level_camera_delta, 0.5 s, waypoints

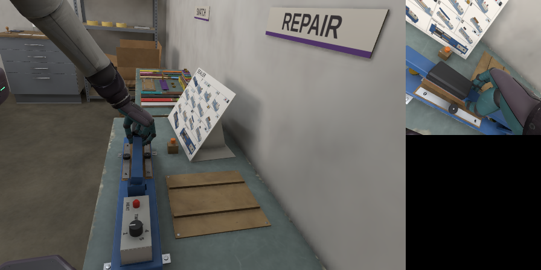R -173 379 673, -12 99 -2, 96 12 24, 22, tips 16 27 124, 23 64 125, 7 64 126, -10 43 56, -22 42 51. Base. Camera 511, 4 45 89, 100 -8 0

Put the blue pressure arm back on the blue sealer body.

R497510498502499488485t501529489i498487496m499485494r500500500l501499501 B500500500
